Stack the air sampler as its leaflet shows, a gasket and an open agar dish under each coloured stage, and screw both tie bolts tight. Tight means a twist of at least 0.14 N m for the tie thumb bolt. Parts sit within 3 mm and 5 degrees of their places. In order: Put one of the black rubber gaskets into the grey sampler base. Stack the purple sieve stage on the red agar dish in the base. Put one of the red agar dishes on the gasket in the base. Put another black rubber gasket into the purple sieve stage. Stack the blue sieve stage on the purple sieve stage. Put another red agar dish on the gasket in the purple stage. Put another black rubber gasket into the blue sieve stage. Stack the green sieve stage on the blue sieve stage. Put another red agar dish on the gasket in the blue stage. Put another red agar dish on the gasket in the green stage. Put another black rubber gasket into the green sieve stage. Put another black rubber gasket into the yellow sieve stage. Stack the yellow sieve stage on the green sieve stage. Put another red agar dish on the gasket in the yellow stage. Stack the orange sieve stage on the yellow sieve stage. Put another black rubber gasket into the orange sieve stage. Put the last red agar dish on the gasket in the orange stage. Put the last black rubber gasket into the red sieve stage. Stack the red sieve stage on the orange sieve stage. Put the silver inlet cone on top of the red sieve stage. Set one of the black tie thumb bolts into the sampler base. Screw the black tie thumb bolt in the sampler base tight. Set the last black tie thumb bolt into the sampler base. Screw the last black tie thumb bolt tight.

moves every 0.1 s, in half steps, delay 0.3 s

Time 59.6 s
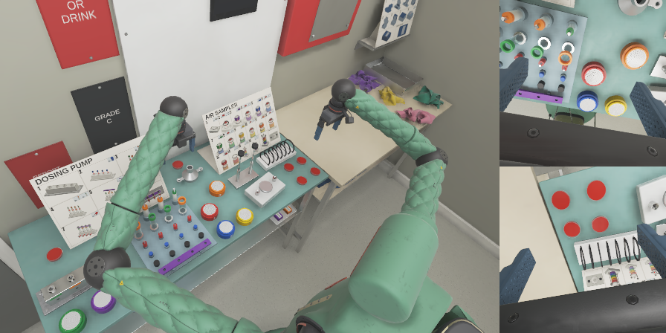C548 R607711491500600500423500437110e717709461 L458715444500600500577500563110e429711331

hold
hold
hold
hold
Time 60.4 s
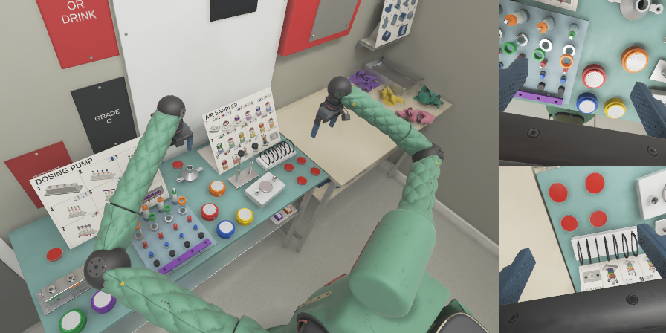C548 R603711494500600500424500435110e714709467 L456715444500600500576500565110e430711331

R495510513500522500500e487504507 L482512452500494500500e473462448
R494510515500530500500 L479518441500492500500e472464436
R496506516502536501500e490496506 L474518432501490498500e474458425
R497510514502536501500e486512509 L474526425501488498500e475458419
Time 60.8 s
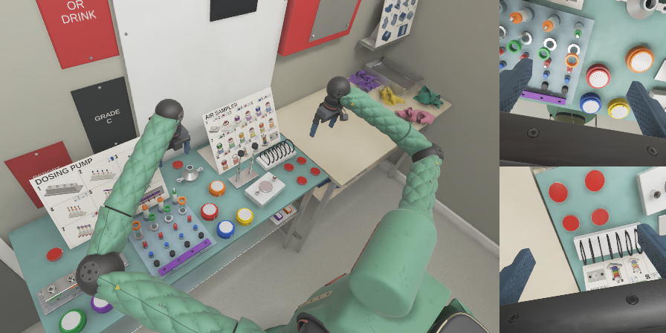C548 R603713496500600499420500441110e714709467 L454717439500600500575501566092e427708326

R497508514500536500500e481516510 L470524423500488500500e480458417
R494508515500536500484 L469522425500488500500e483478424
R497510514500536500500 L472526424501488498500e486506427
R497510514500536500500 L474528425501486498500e489520435
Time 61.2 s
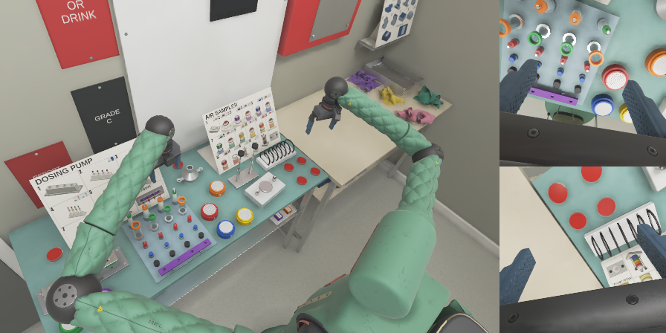C548 R602715500500600500407500464110e714709467 L449722425500600500570501572092e421698308

R495508513500536500500 L472524424500486500500e490520432
R496506512503536499500 L472524424500486500500e493516431
R498510512503536499500 L471526422498486499500
R497506514500536500500 L470524423498486499500
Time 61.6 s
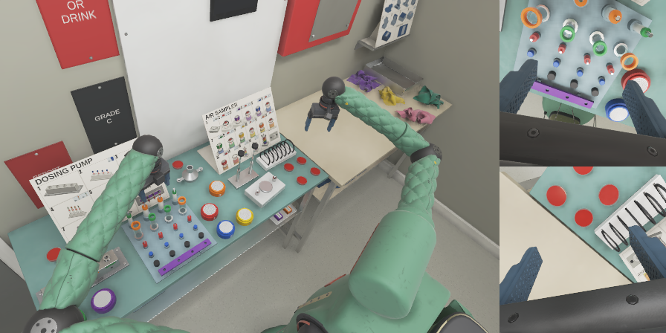C548 R601718504500600499400500492094e713710468 L443728409500600500562500578092e417697289

R496508512500536500500 L472526424500486500500
R496508512502536501500e485502508 L472526424500486500500
R496506512502536501500e487500507 L472526424500486500500
R496506512500534500500 L474524425500486500500
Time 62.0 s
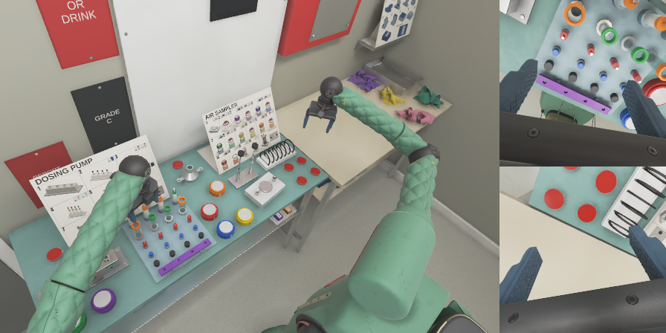C548 R600720507500600500402500520094e712711469 L436734392500600500553500585092e416700271

R496508512500536500500 L472528424500486500500
R496508512500536500500 L471526426500486500500
R496508512500536500500 L471526426500486500500
R499506511500536500500 L472526424500486500500
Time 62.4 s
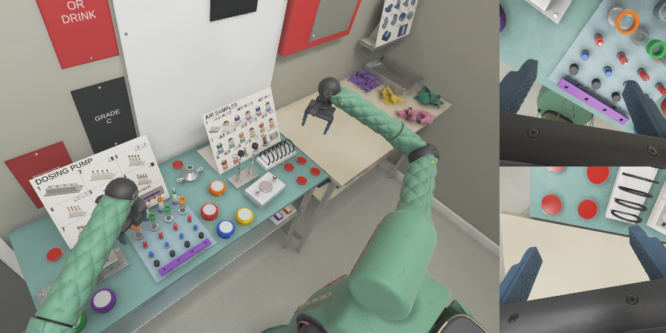C548 R600723510500600500411500546094e711711469 L430741376500600500544500590092e418702253

R499506511502536501500 L474526425500486500500
R499506511502534501500 L474526428500488500500
R498508512500536500500 L473530427500488500500
R498508512500536500500 L473534427500488500500
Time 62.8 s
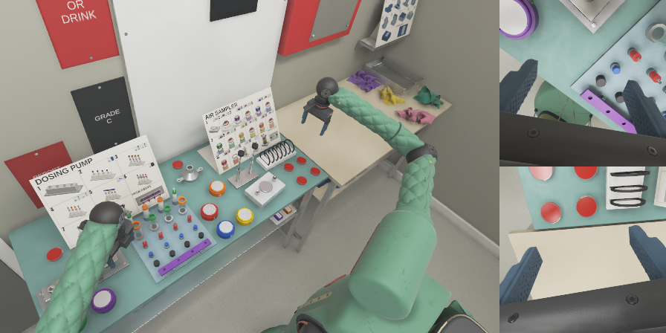C548 R599725513500600500428500569094e710712469 L424747359500600500533500594092e421705235

R496508512500536500500 L473538430500488500500
R498508512500536500500 L476542433500488500500
R499508511500536500500 L481542445500490500500
R499508511500536500500 L486542459500492500500
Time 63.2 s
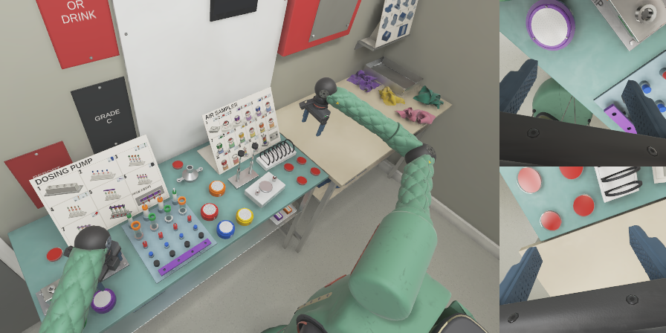C548 R598727516500600500447500585094e709713470 L418754346500600500526500597092e427706219

R498508512500536500500 L491536475500494500500
R498508512500536500500 L498528487
R499508511503536499500 L500512496
R499508511503536499500 L501502498
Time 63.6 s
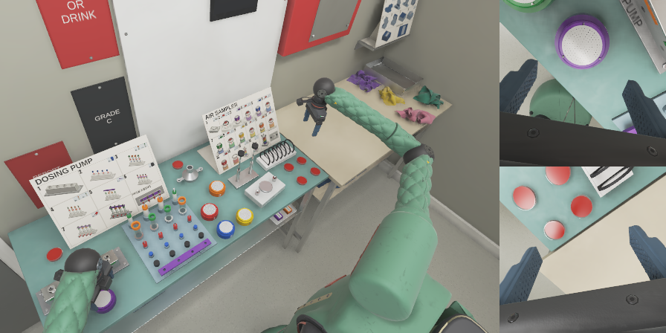C548 R598729519500600500472500596094e708714471 L414763334500600500518500598092e433707208

R499508511500536500500
R499510511499538502500e485502508
R499510511500536500500
R502508510500536500500
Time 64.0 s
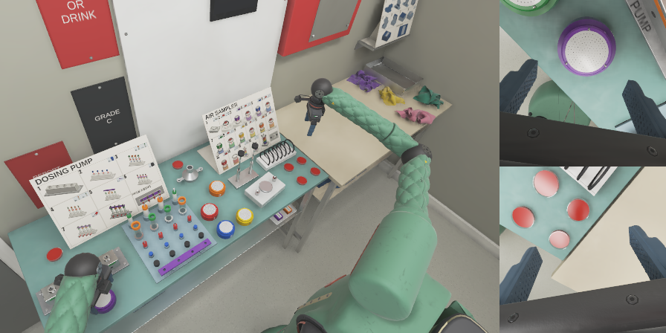C548 R597732522500600501500499600094e706715471 L413768332500600500517500599092e433708207

R500508509502536501500 L501496498
R499508511502536501500
R499510511500536500500
R499510511500536500500
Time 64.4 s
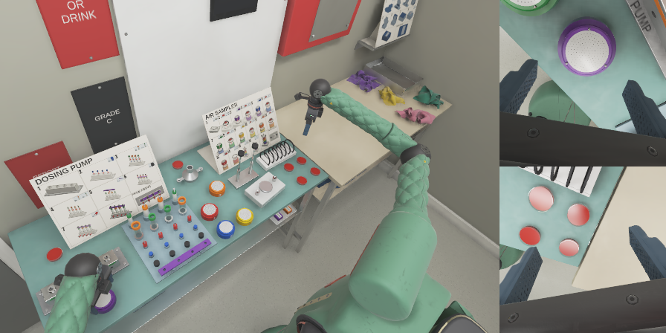C548 R596734525500600500528500596094e706715472 L413768332500600500517500599092e433708207

R498510508499536497500
R499508506497534496500
R501508507496534495500
R501508507496532495500
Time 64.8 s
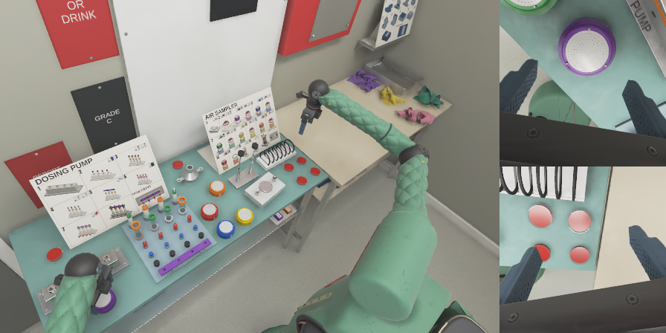C548 R596737527500600500554500584094e705716472 L413768332500600500517500599092e433708207

R502506505497526496500
R501504503497518496500
R502500501498510499500
R501498498
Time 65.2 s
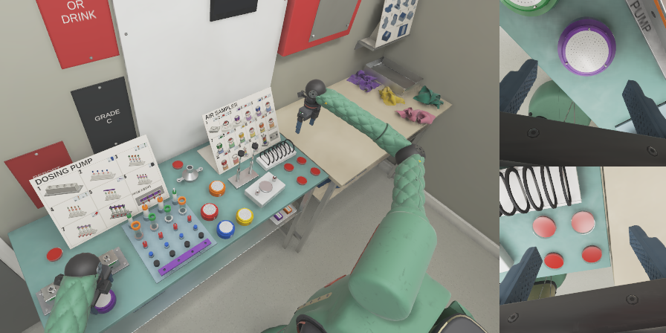C548 R595740530503600496575500566094e702717473 L413768332500600500517500599092e433708207

hold
hold
hold
hold
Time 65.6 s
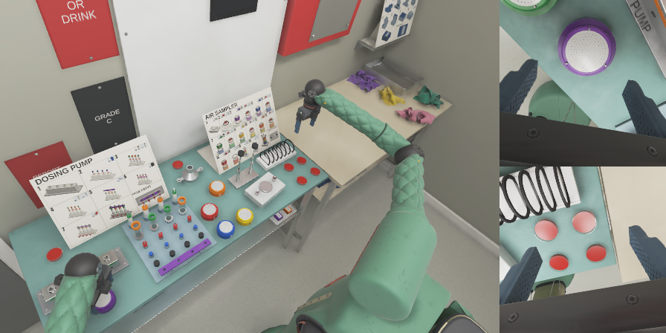C548 R595741530504600495580500560094e701718474 L413768332500600500517500599092e433708207

hold
R503494499 L503496499
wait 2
L501496498
R501498498
R500502500498504499500
R501510503498510499500
R500516504498518499500
